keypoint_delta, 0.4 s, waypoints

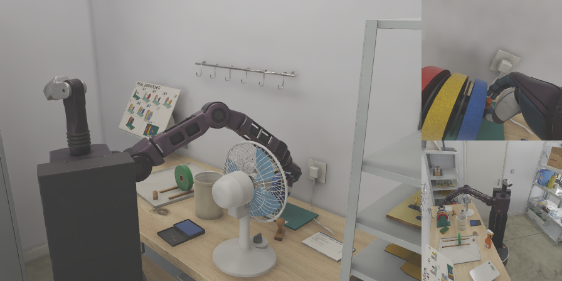R 290 635 1436, -11 96 27, 90 -2 43, 26, tips 12 18 104, 20 57 105, 5 58 105, -9 35 48, -18 34 44. Base. Camera 783, 0 31 95, 100 1 0

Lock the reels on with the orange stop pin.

R503436494495500497503499501t500500500i500503500m500502500r500499505l501500506 B500500500
